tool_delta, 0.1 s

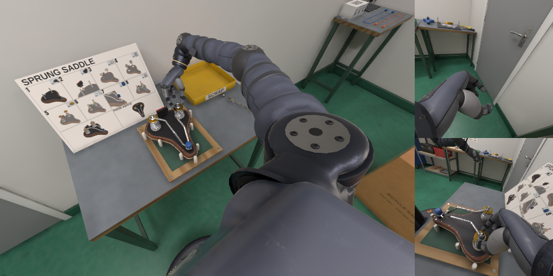R -122 491 539, 21 90 -38, -87 -1 -50, 11, tips 15 28 124, 15 66 126, 6 44 74, -10 40 66, -21 39 59. L -566 487 6, -32 67 67, 90 0 43, 19, tips 15 -23 125, 15 -70 125, 7 -44 74, -10 -41 66, -21 -39 60. Base. Head -50 53. Camera 1418, 0 80 59, 100 0 0

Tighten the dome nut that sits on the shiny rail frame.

R499500500503499495500t499500500i500500500m500500500r500500500l500500500 L500500500500500500501t500499500i499500500m500500500l500500500 B500500500 E501500
